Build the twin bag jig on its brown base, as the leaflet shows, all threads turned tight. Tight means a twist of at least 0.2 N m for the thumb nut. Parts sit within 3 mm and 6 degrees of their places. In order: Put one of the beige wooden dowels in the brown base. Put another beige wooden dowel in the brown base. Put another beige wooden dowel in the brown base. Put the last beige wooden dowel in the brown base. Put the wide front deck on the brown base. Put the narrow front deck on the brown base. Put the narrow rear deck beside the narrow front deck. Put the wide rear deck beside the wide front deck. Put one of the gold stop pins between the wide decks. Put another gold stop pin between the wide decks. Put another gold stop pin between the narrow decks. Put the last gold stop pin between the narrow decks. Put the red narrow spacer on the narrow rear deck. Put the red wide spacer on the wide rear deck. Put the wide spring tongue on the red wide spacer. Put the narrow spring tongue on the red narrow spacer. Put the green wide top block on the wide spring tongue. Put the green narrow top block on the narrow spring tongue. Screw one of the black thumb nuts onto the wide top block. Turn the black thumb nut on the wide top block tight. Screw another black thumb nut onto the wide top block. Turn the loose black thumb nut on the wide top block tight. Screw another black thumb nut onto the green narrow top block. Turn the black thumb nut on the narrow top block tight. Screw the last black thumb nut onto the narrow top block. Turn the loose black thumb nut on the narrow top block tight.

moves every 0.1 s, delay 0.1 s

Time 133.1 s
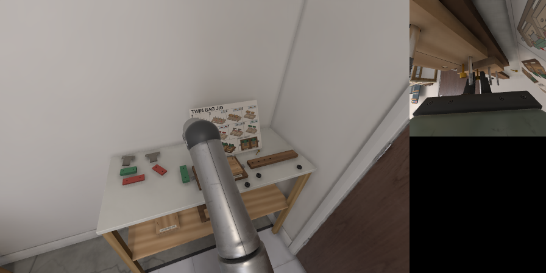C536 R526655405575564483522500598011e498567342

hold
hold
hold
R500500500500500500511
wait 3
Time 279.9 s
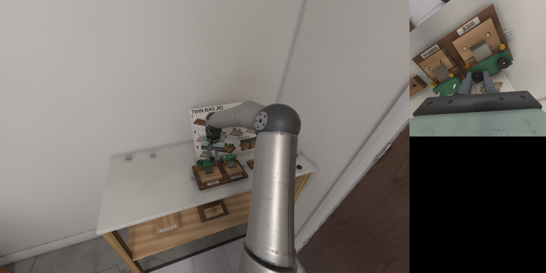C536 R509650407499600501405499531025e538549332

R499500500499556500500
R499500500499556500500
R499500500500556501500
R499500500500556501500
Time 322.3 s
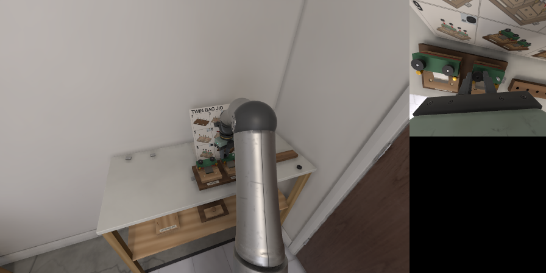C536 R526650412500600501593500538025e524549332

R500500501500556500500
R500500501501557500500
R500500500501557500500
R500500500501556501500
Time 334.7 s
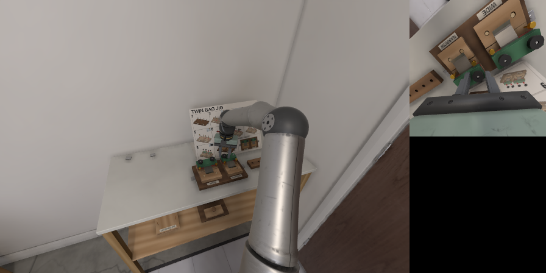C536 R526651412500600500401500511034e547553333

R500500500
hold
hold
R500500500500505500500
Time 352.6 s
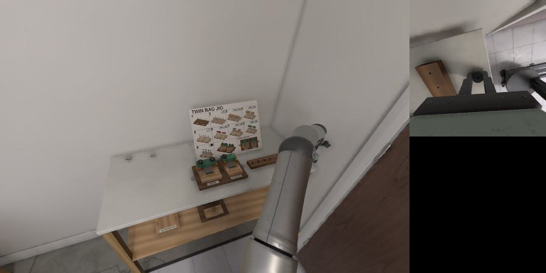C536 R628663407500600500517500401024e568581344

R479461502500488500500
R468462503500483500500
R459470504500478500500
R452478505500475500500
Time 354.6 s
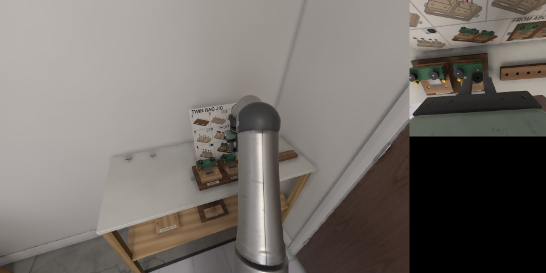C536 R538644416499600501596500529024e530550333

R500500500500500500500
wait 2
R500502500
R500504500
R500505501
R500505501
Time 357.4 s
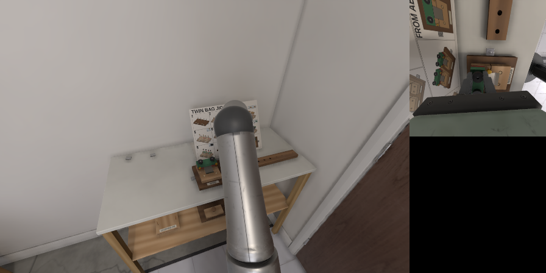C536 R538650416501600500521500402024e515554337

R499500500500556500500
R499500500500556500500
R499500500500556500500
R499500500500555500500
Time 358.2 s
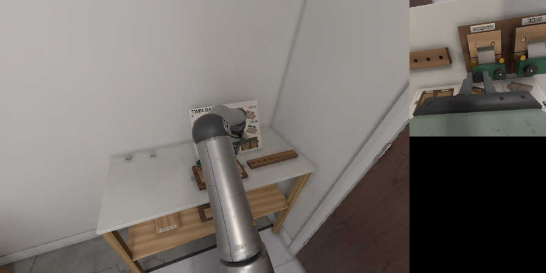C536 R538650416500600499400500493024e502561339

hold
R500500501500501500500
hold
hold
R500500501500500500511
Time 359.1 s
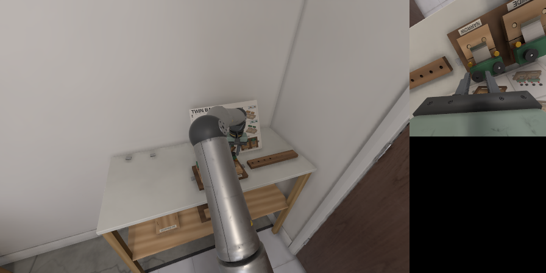C536 R538650416500600500400500502035e501561340

R500500500500475500500
R500500500500454500500
R501500500500445500500
R500499500500444500500
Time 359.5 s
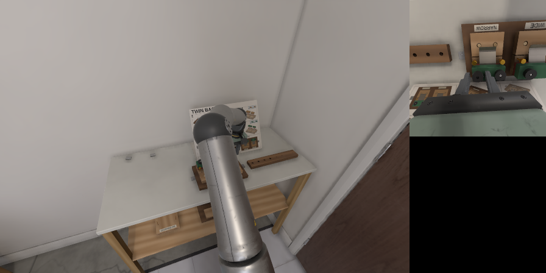C536 R538650416500600500416500446035e506558339

R500500500500444500500
R500500500500444500500
R500500500500444500500
R500500500500444500500
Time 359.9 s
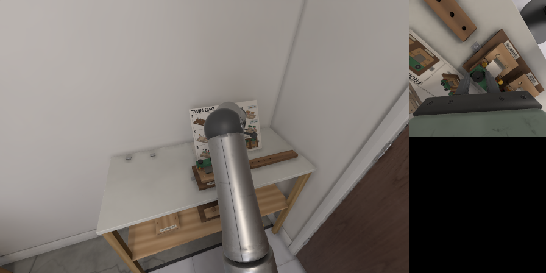C536 R538650416501600500487500401035e513555337

R500500500500444500500
R500499500500444500500
R500499500500444500500
R500500500500444500500e513497499
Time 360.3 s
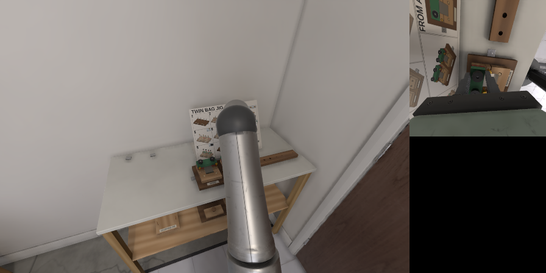C536 R538650416501600501567500426035e520553336

R500500500499444500500
R499500500499444500500
R500500501500444500500
R500500500500443500500
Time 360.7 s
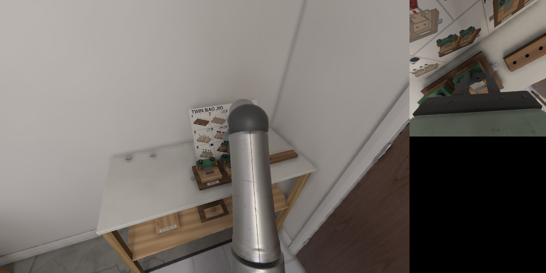C536 R538650416500600501600500504035e526552336

R500500499500443500500
R500500500500444500500
R500500500500444500500
R500501500500444500500
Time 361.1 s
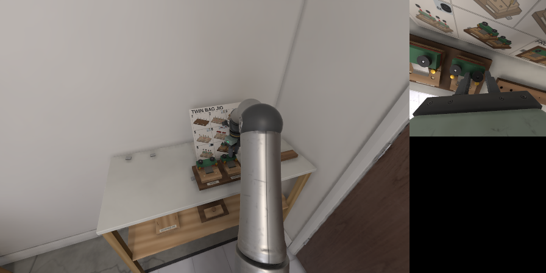C536 R538650416500600501552499585035e534552335

R500501500500444500500
R500500500500444500500
R500500500500444500500
R500500500500444500500
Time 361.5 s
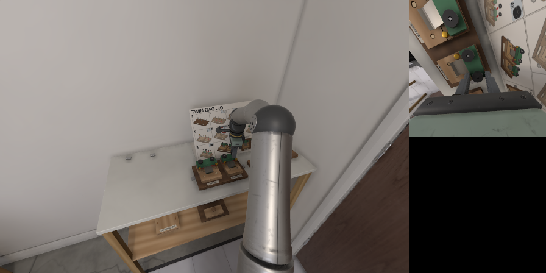C536 R538650416500600500479500598035e541553335

R500500500500444500500
R500500500500444500500
R500500500500444500500
R500500500500448500500
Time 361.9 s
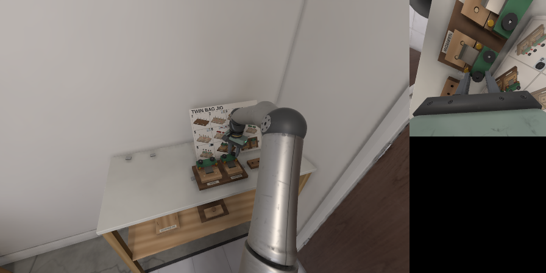C536 R538650416500600500412500547035e548555335

R500500500500468500500
R500500500500489500487
hold
hold
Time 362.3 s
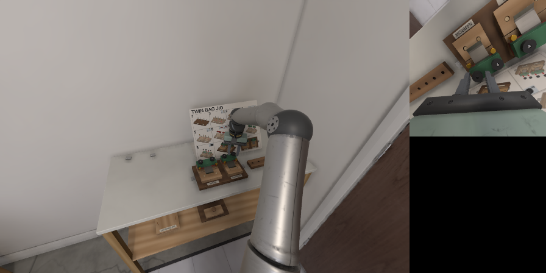C536 R538650416500600500402500519035e550555334

hold
hold
hold
R500500500500504500500
R500500500500524500500
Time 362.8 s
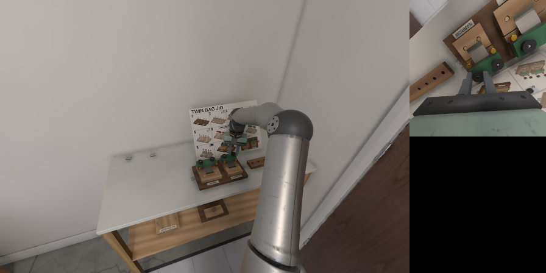C536 R538650416500600500402500520025e550555334

R500500500500546500495
R500500500500555500500
R500500500500556500500
R500500500500556500500
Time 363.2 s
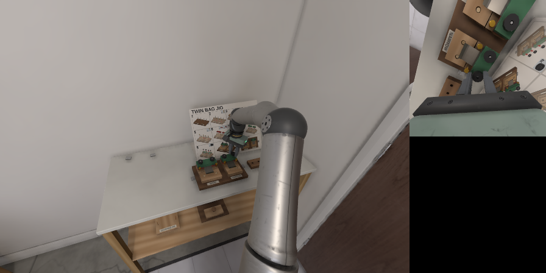C536 R538650416500600500437500578025e544553335

R500500500500556500500
R499500500500556500500
R499501500500557500500
R500500500500557500500
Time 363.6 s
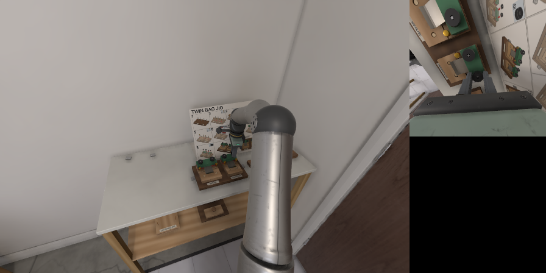C536 R538650416499600501530500595025e537552335

R500500500500556500500
R500500500500556500500
R500501500500556500500
R500501500500556500500
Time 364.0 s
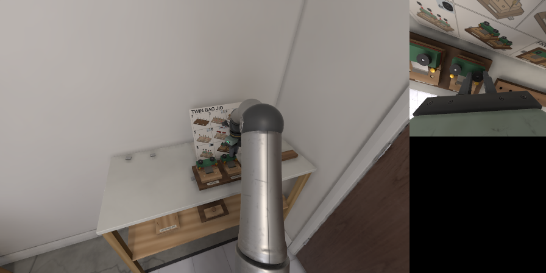C536 R538650416500600501588500548025e530551335

R500501501500556500500
R500501501500557500500
R500501501500557500500
R500501500500556500500
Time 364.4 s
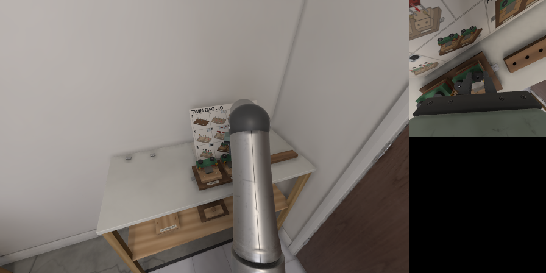C536 R538650416500600501589500454025e523552336

R500501500500556500500
R500501500500556500500
R500501500500556500500
R500501500500556500500
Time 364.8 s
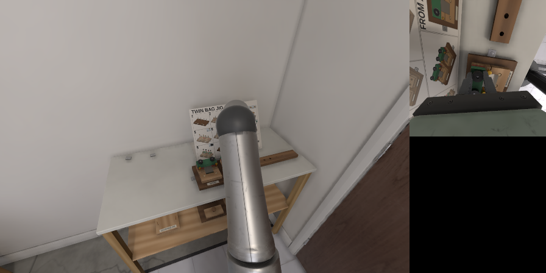C536 R538650416500600500533500405025e516554337

R500501500500556500500
R500501500500556500500
R500500500500557500500
R500500500500557500500
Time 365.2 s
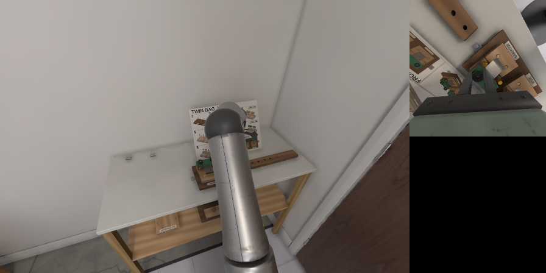C536 R538650416500600500449500414025e509557338

R500501500500556499500e481510503
R500501500500556499500
R500500500500552500500
R500500500500532500500
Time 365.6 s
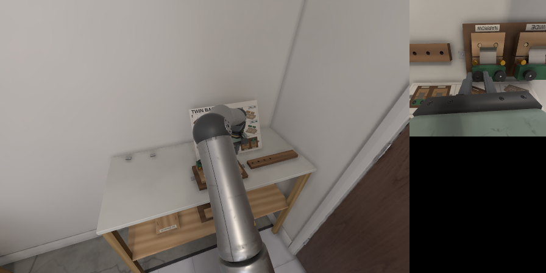C536 R538651416500600500400500493025e502561339

R500500500500511500500
hold
hold
R500500500500500500510
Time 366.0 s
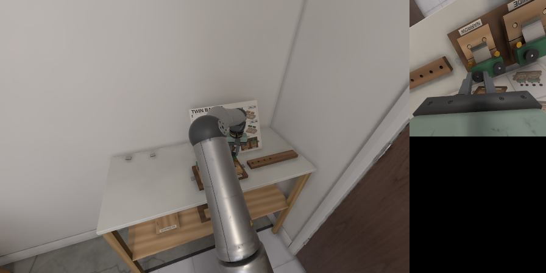C536 R538651416500600500400500503025e501562340

hold
hold
hold
R500500500500487500500
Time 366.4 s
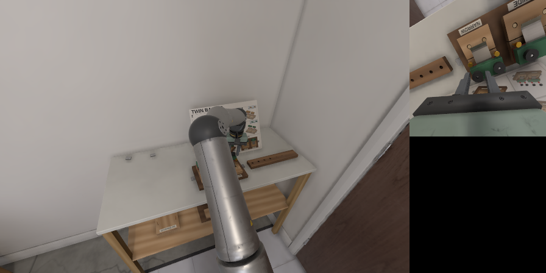C536 R538651416500600500400500503035e501562340

R500501500500463500500
R501500500500448500500
R500500500500445500500
R500500500500444500500
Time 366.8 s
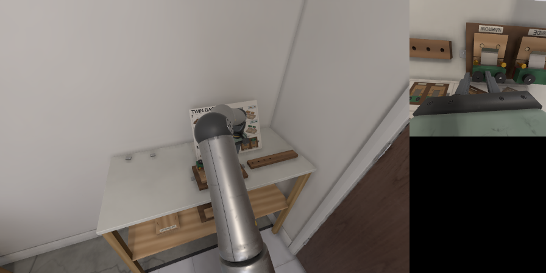C536 R538651416500600500429500430035e506558339

R500500500500444500500
R500499500500444500500
R500500500500444500500
R500500500500444500500
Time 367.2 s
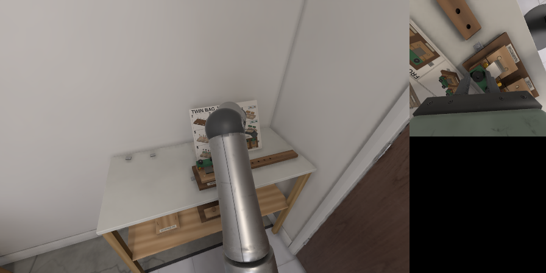C536 R538651416501600500497500400035e514555337

R500500500500444500500
R500499500500443500500
R500500500500444500500
R500500500500444500500
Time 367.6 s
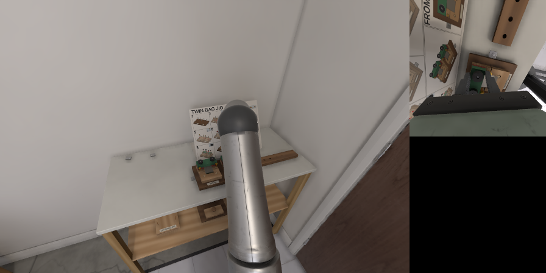C536 R538651416500600501575500434035e521553336

R500500500500444500500
R500500500500444500500
R500500500499444500500
R500500500500444500500
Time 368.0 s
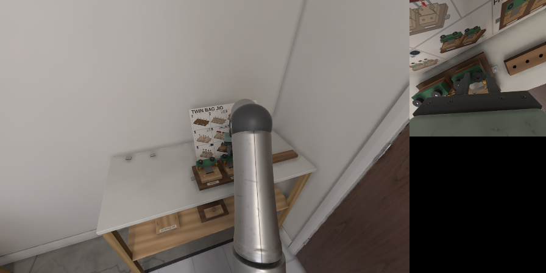C536 R538651416500600501597500525035e528552335

R500500500500444500500
R500500500500443500500
R500501500500444500500
R500500499500444500500
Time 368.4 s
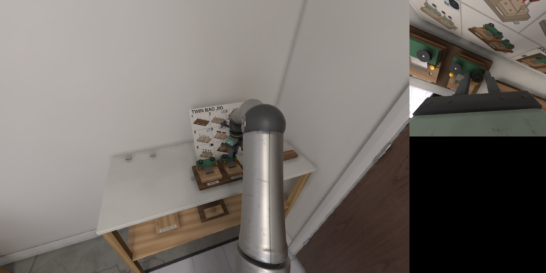C536 R538651416500600500543500590035e535552335

R500500500500444500500e511501499
R500500500500444500500
R499500500500444500500
R501500500500444500500
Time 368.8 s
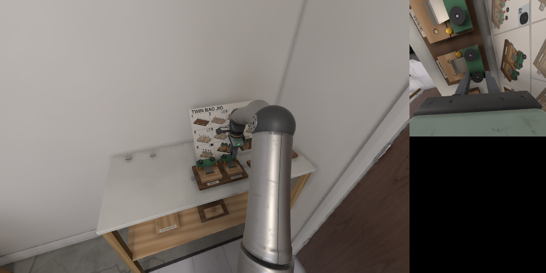C536 R538651416500600500469500595035e541553335

R501500500500443500500
R500500500500444500500
R500500500500444500500
R500500500500457500500
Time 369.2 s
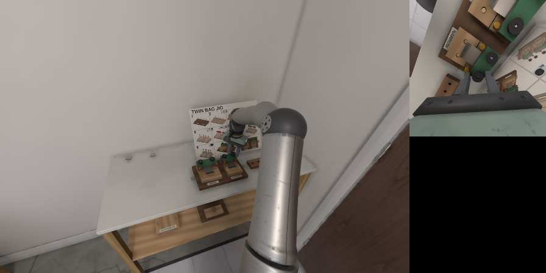C536 R538651416500600500404500529035e548555335

R500500500500480500500
R499501500500495500487
hold
R500500500
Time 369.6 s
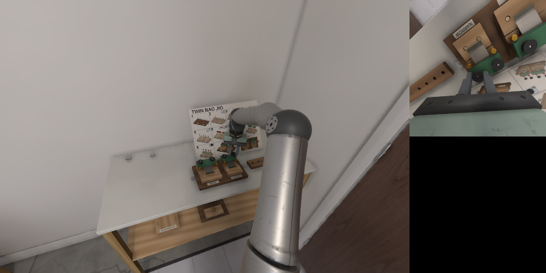C536 R538651416501600500402501519026e550555335

hold
R500500500500514500495
R500500500500537500500
R500500500500551500500
R500500500500555500500
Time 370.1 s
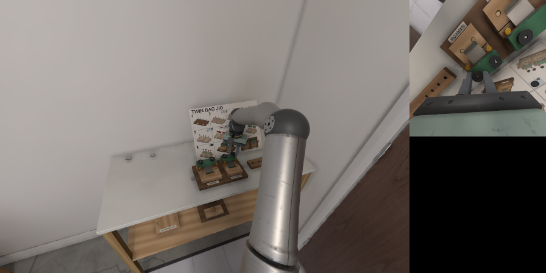C536 R538651416500600499422500562026e546554335

R500500500501556500500
R499500500500557500500
R499500500500556500500
R499500500500556500500
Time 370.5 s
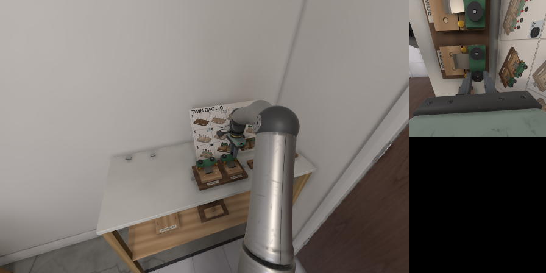C536 R538651416499600500487500599026e539552335

R500500500500556500500
R500500500500556500500
R500500500500556500500
R500500500500556500500
